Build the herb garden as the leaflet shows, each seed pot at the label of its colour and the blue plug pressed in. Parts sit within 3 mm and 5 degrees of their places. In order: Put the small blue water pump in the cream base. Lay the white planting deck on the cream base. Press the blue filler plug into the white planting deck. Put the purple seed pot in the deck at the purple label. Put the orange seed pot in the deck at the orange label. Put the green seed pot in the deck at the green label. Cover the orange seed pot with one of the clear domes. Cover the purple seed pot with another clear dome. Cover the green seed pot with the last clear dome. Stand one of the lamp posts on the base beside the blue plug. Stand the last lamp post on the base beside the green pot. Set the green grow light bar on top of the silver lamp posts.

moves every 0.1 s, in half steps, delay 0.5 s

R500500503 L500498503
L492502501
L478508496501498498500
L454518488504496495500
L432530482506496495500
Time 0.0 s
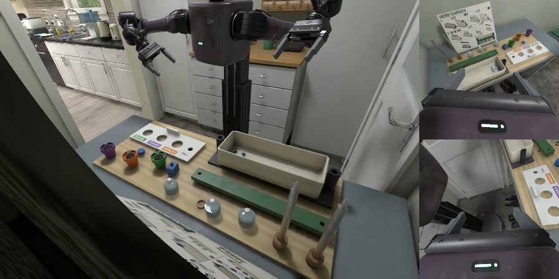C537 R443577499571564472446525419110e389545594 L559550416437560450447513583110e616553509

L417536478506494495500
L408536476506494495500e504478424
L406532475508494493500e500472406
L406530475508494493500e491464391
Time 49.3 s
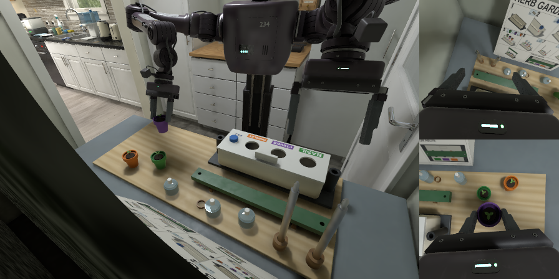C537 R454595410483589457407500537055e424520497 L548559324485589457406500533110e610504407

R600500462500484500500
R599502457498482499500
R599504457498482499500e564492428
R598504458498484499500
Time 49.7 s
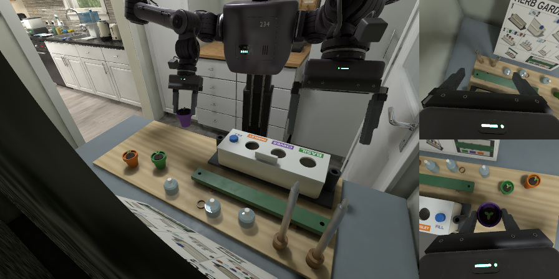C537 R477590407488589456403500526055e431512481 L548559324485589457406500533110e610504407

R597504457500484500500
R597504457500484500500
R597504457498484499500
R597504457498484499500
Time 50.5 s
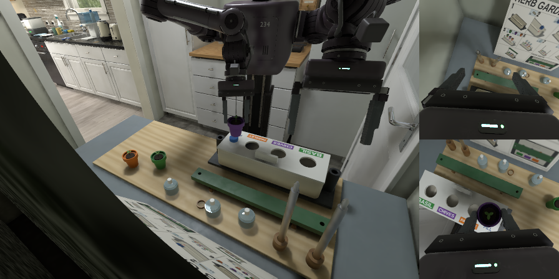C537 R520591388499589455400500501055e460510450 L548559323485589457406500533110e611504407

R536522485498494499500
R510524497
R498514503
R496504505
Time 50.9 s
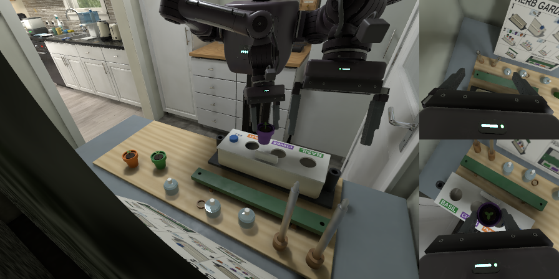C537 R542593378505589455401500489055e477512443 L549559323485589457406500533110e611504407

hold
hold
hold
hold
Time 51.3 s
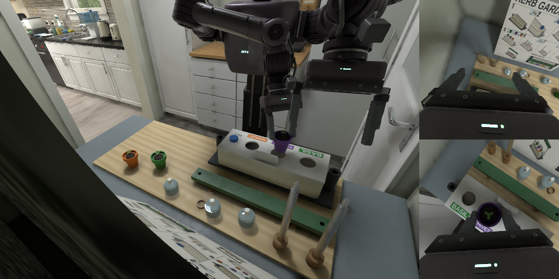C537 R549598375507589455401500485055e481515441 L549559323485589457406500533110e610503407

R496498505
R494498505
hold
hold
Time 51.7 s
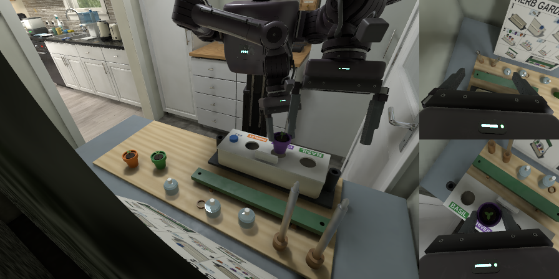C537 R549598375507589455401500485055e482515441 L549559324485589457406500533110e610504407

hold
R500510503
R502520504
R500528503
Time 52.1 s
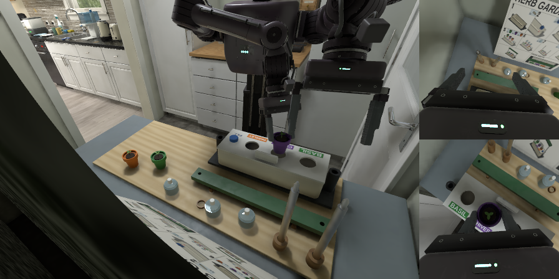C537 R548598375507589455401500485055e481515441 L548559323485589457406500533110e610504407

R499532504
R499532504
R498532503
R499528502
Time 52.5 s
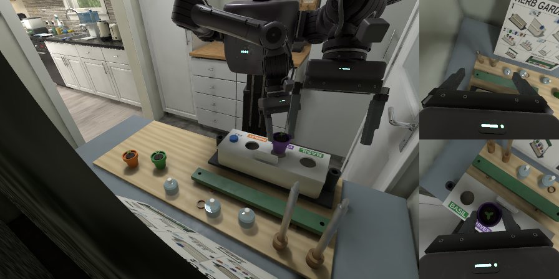C537 R548600375507589455401500485055e481517440 L549559324485589457406500533110e610504407

R500522503
R499510504
hold
hold
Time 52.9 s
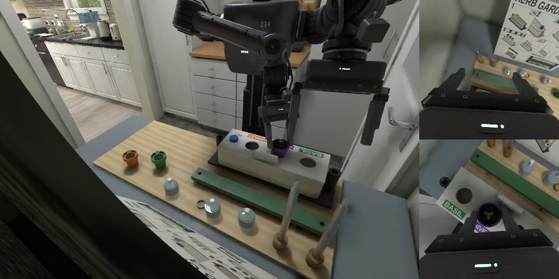C537 R548606375507589455401500485055e482520439 L548559323485589457406500533110e610504407

R498498503500500500513
hold
hold
hold
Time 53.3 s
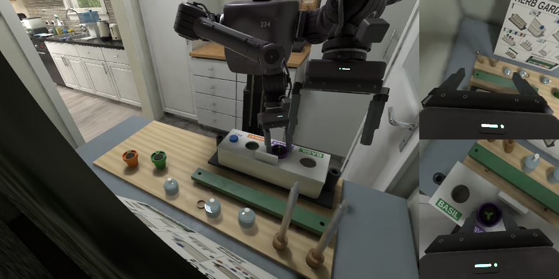C537 R549611375507589455401500485055e482522439 L548559323485589457406500533110e610504407

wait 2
R499496504
R498482506
R494468508
R470458513500504500500
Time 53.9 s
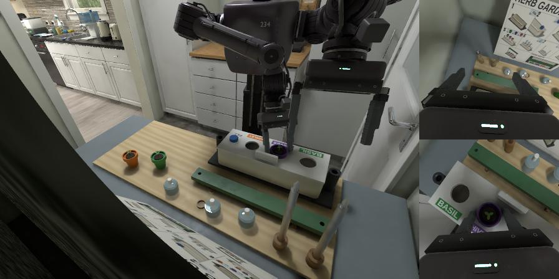C537 R548611375507589455401500485068e482522439 L548559323485589457406500533110e610504407

R444456518502508501500
R417462518502512501500e442472524
R401476516503514500503e434480528
R394484516503516500500e431486533
R395484517503516500500
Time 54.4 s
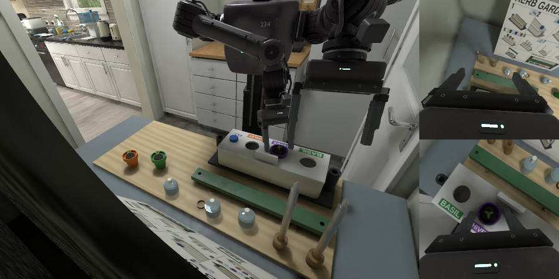C537 R547607376507589455401500485068e479519440 L549559323485589457406500533110e610504407

R398484517503516500500
R396484515502516501500
R395484517503516502500
R395484517504516501500
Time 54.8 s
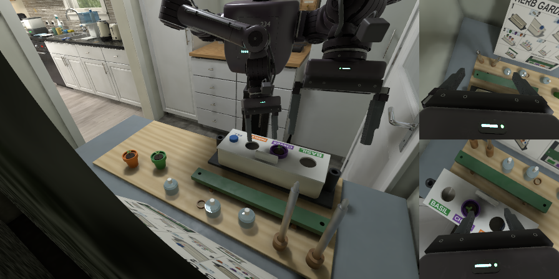C537 R529600379503590456400500495068e464514447 L548559324485589457406500533110e610503407

R395490517503516500500
R394496516502516501503e453502547
R394504516502516501500e458504546
R396510515503516500500
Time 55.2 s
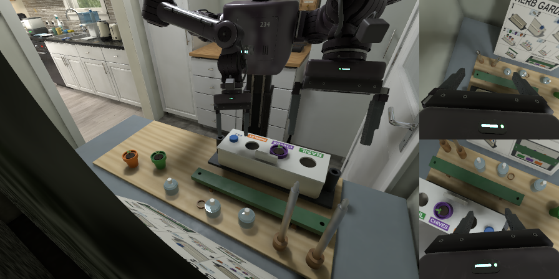C537 R506597382497590457400500507071e450512456 L548559323485589457406500533110e611504407

R398518517503516500500
R401524516503516500500
R401530516503516500500
R399530515502516501500
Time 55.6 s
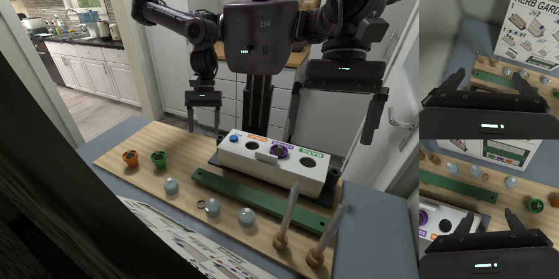C537 R486595385493591460401500517071e441513465 L548559324485589457406500533110e611503407

R401530516500514500500e481516528
R402530517501514498500
R402528515503516500500
R404528516503516500500
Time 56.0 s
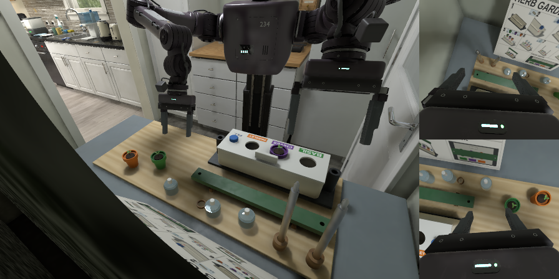C537 R463599388489592463404500529074e433516475 L548559324485589457406500533110e611504407

R415524514500514500500
R428520514500512500500
R448516509502508501500
R468508506502504501500
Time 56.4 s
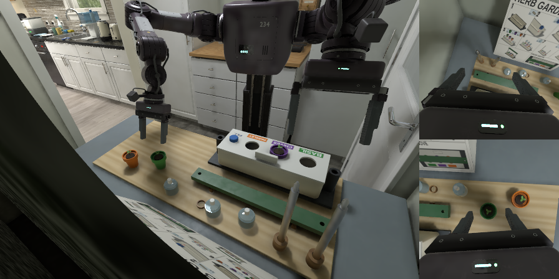C537 R438607391485593466409500541074e427522484 L548559324485589457406500533110e611504407

R485502504500502500500
hold
hold
hold
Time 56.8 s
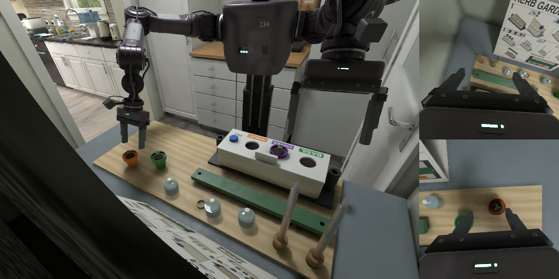C537 R421612394482593469413500549074e425524487 L548559324485589457406500533110e611504407

hold
R504498501
R507498500
hold
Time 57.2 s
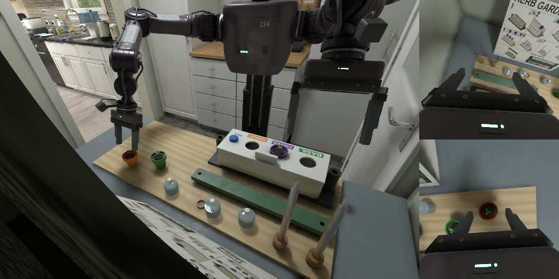C537 R416614394482593470414500551074e425525487 L548559324485589457406500533110e611504407

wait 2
R502508501
R501522498
R500534497500502500500e507510478
R500538497e507512478
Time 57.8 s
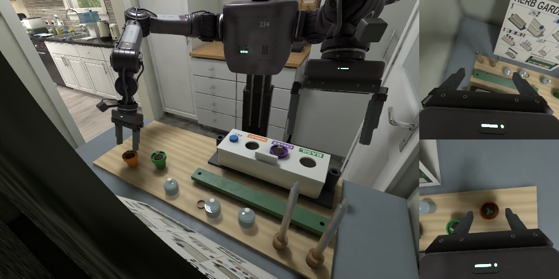C537 R417614394482593469414500551074e425525487 L548559324485589457406500533110e611504407

R501534498e506512482
R502522501
R502508501
R502502504
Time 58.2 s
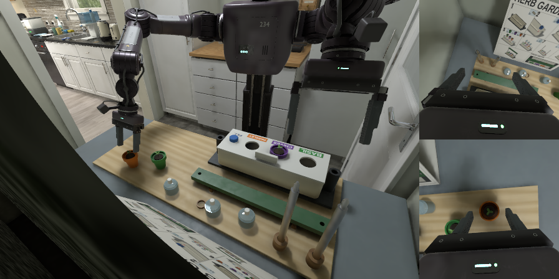C537 R417617394482593470414500551074e425527485 L548559324485589457406500533110e611503407

hold
R502498501499500502480
hold
hold
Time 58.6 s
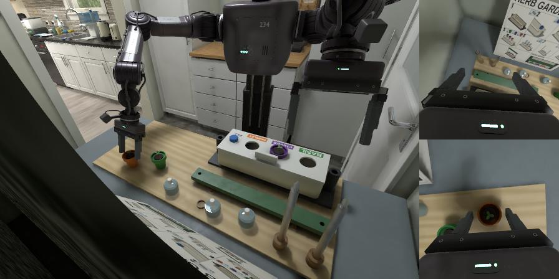C537 R417624393482594470414500552074e426529483 L548559324485589457406500533110e611504407

hold
hold
hold
R502494504500500500497
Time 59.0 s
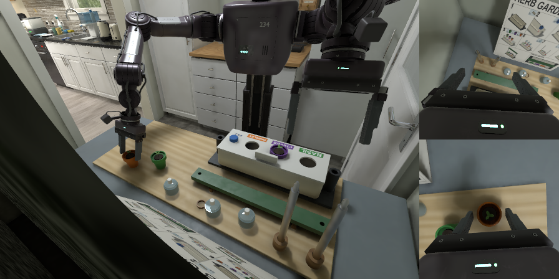C537 R417624393481593469414500552074e426529483 L548559324485589457406500533110e611504407

R502480504
R504462501500500500496
R520442500500498500509
R538424499500494500500
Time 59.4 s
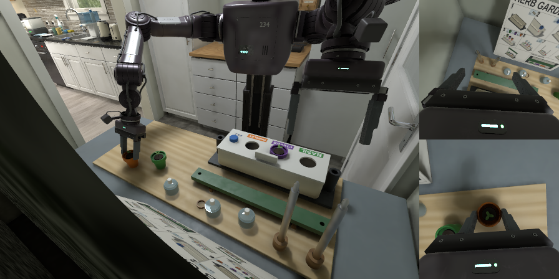C537 R417624393481593469414500552055e426529483 L548559324485589457406500533110e611504407

R556416499500490500500
R568416498500488500500
R577420497500488500500e514462488
R582428496500486500500
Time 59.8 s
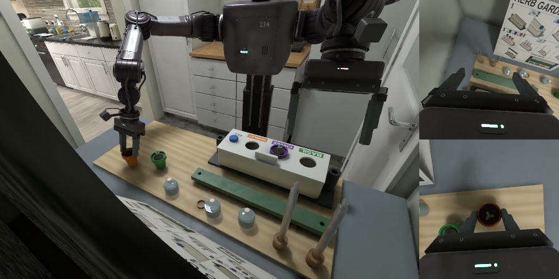C537 R417620393481593469414500552055e426527484 L548559324485589457406500533110e611504407

R591442495502484501500
R601458495501482498500
R605474496501480498500
R608486495500480500500e527480460
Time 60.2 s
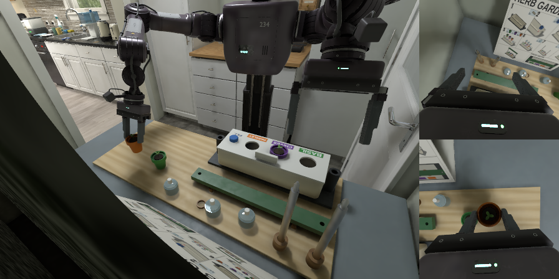C537 R430601392484593467411500545055e427519486 L548559324485589457406500533110e611504407

R611494495500480500500
R611498498500482500500
R610500497500482500500
R611500495500480500500
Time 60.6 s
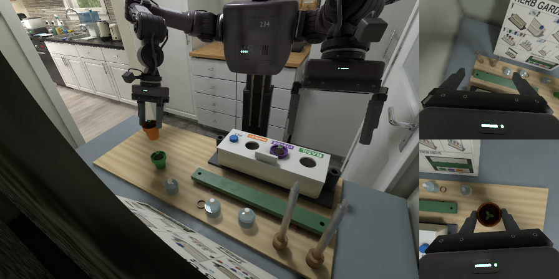C537 R450590391488593466406500533055e430513481 L548559324485589457406500533110e611504407

R610498497500480497500
R610500497500480497500e550490450
R610502497500480500500
R610506497500480500500
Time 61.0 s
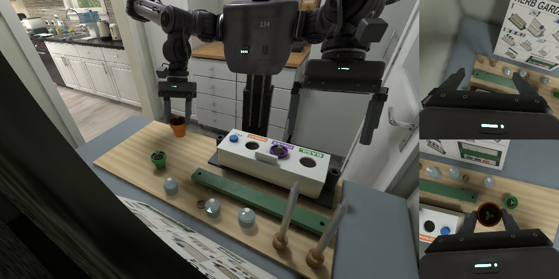C537 R474589390492593465402499519055e437510471 L548559324485589457406500533110e611504407

R607512497500480500500
R602516496498482499500
R591522498498484499500
R573526499498486499500
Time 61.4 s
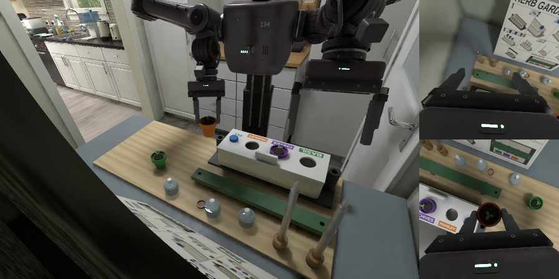C537 R498589388498593464400500504055e448508461 L548559324485589457406500533110e611503407

R542530501
R512528504500498500500
R498516503
hold
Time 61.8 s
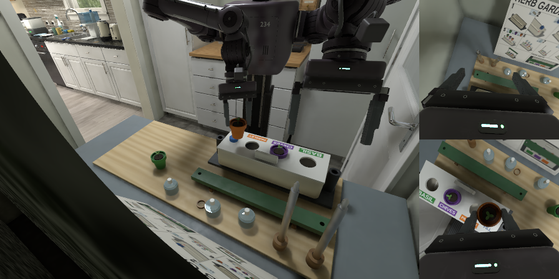C537 R522592387503593464401500490055e461510450 L549559323485589457406500533110e611504407

hold
hold
hold
hold
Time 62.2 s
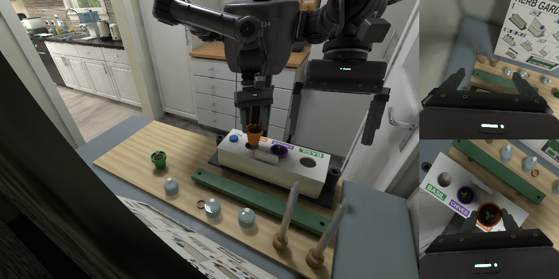C537 R530599387505593465401500485055e465513447 L549559323485589457406500533110e610503407

R496498505
hold
R496498505
hold
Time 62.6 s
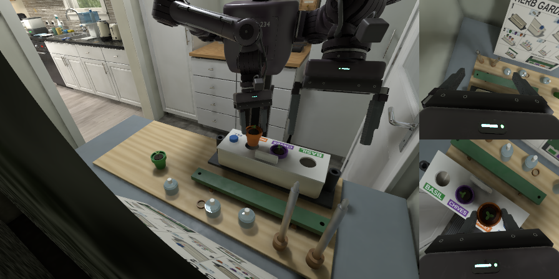C537 R529599387505593465401500485055e465513447 L548559324485589457406500533110e611504407

hold
R499510502e504500498
R500522500
R500528500
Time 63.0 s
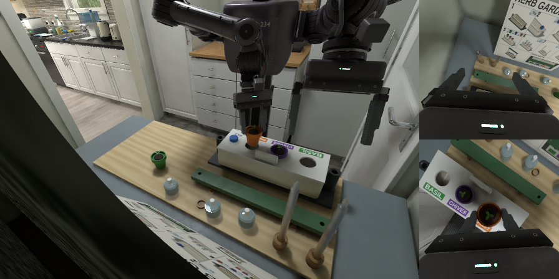C537 R529599387505593465401500485055e465513447 L548559323485589457406500533110e611504407

R499530502
R498532503
R498532503
R499526504
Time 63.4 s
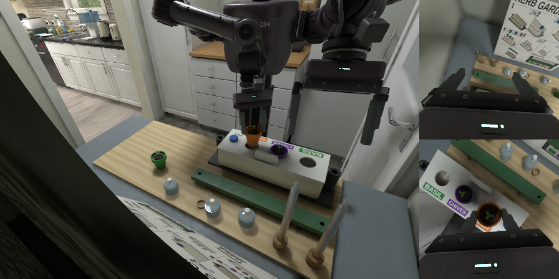C537 R529601387505593465401500485055e465513447 L548559324485589457406500533110e611503407

R499522504
hold
hold
hold
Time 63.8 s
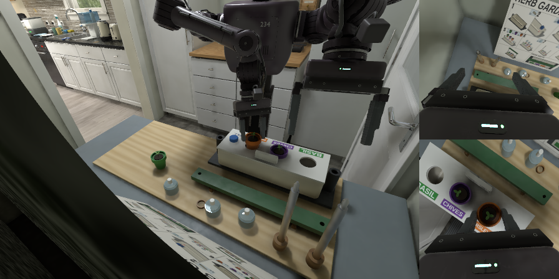C537 R529607386505593465401500485055e465516446 L549559323485589457406500533110e611504407

R498500503500500500513
hold
hold
hold
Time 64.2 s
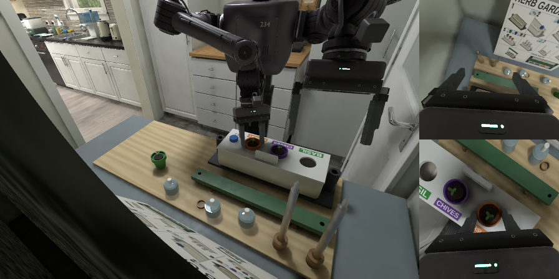C537 R529611387505593465401500485055e466518445 L549559324485589457406500533110e611503407

hold
R500498503
R500490503
R500474507
R484458511498502499500
R459450512497504500500
R431452509496508499503
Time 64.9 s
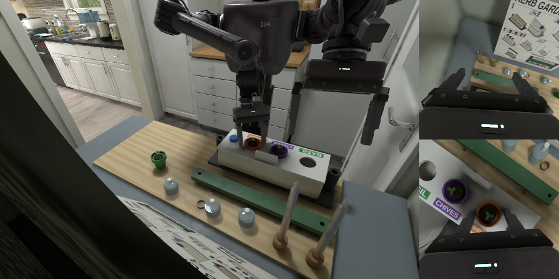C537 R529612387505593465401500485068e466518445 L548559323485589457406500533110e611504407

R408462509496510499500
R397472508494512498504e432488554
R395476507493512500500
R397480508494512501500
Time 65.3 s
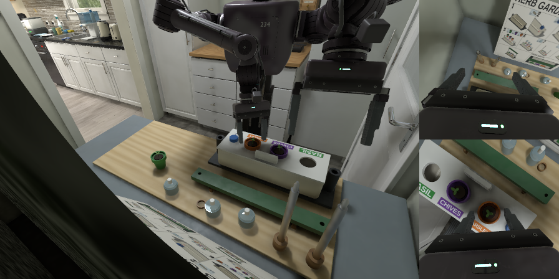C537 R528607387505593464401500486068e464516446 L549559323485589457406500533110e611503407

R396490510494512501500
R395500507493512500500
R395512507494512501500
R398526507494512501503e460526550
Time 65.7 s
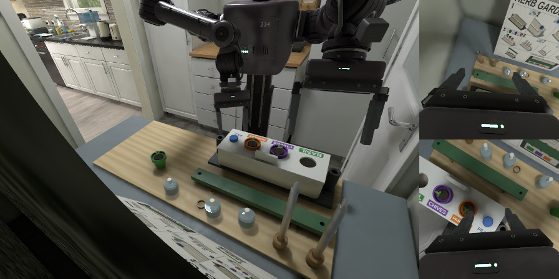C537 R507598389503592460400500494072e446511460 L548559324485589457406500533110e611503407

R402536507494512501500e467524548
R405542507494512501500
R405544507494512501500
R412542507494510501503
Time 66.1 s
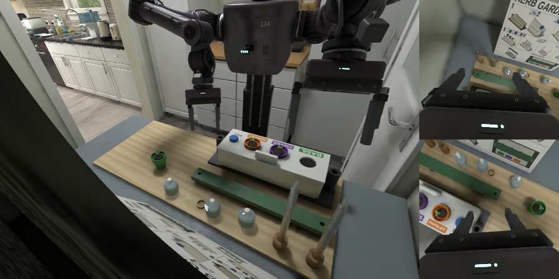C537 R484597390499590455400500503072e434515474 L548559324485589457406500533110e611503407

R422538507494508501500
R441530506496508502500
R459518505497506500500
R479508502497502500500
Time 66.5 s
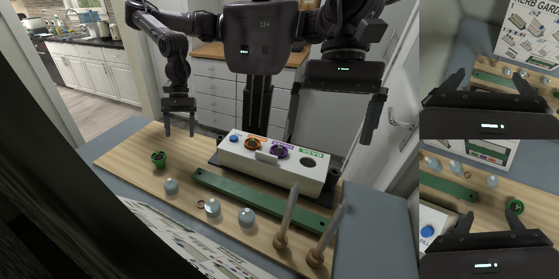C537 R462605391494588452401500512075e426521485 L548559324485589457406500533110e610504407

R492502501
hold
hold
R503498502
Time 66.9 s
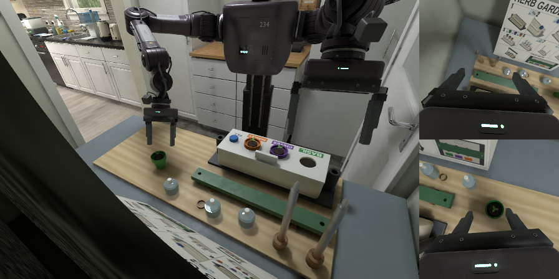C537 R447612392491586450402500518075e424526491 L548559324485589457406500533110e611504407

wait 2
R504498501
R507498500
R504498501
hold
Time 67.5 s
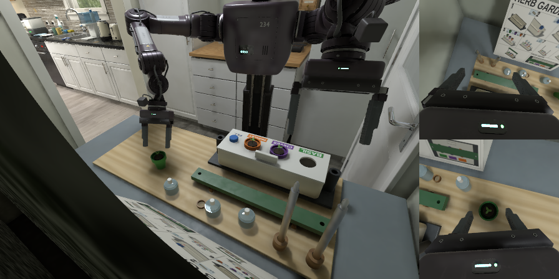C537 R444614392491586449402500519075e423527492 L548559324485589457406500533110e610504407

hold
R500510500
R500522497500502500500e505500479
R500532493
R500534490
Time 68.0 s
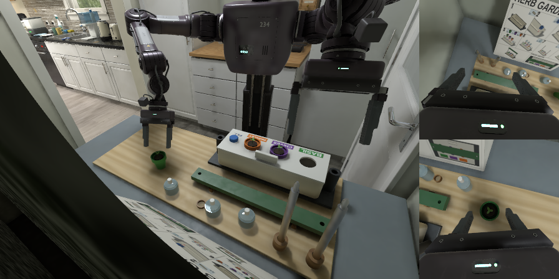C537 R445614392491586449402500519075e423527492 L548559324485589457406500533110e610504407

R499532494
R500522497
hold
R502500501
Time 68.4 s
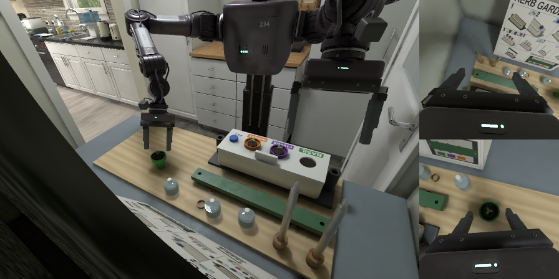C537 R445618391490586449402500520075e424527489 L548559324485589457406500533110e611503407

hold
R502498501500500500479
hold
hold
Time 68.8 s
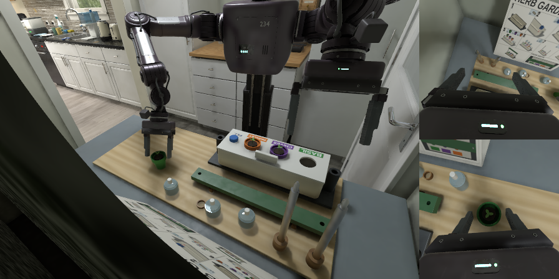C537 R444624390490586450402500520075e424529487 L548559324485589457406500533110e611503407

hold
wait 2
R502488501
R502474501
R514458498500498500500
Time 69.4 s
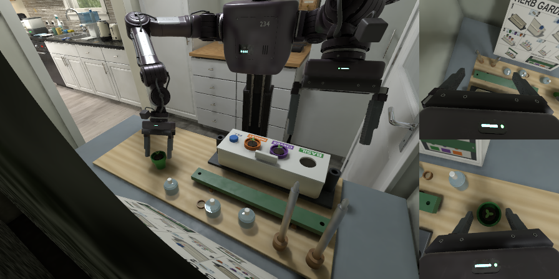C537 R444624390490586450402500520062e424529487 L548559324485589457406500533110e611503407

R538446496500492500500
R563438489500484500500
R584442485502480501500
R592446481502478501500e525466456
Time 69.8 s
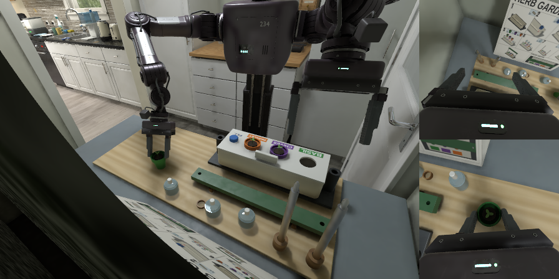C537 R444623390490586450402500520055e424529487 L548559324485589457406500533110e611503407

R594448480500478500500
R594446480500478500500
R595446483500478500500
R596450482500476500500
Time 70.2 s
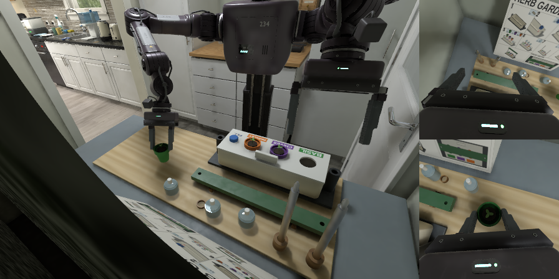C537 R454611387494586449401500511055e426524485 L548559324485589457406500533110e611503407

R598456483500476500500
R600462482498476499500e544476451
R602470481498476499500
R604480480500474500500
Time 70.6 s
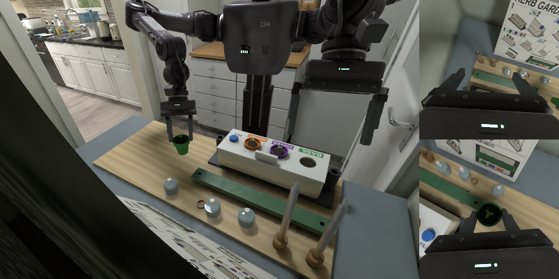C537 R472601383502586449400500497055e430518478 L548559323485589457406500533110e610504407

R604490480500474500500
R605494479498474499500
R606496481498474499500
R606498481500474500500e569498451
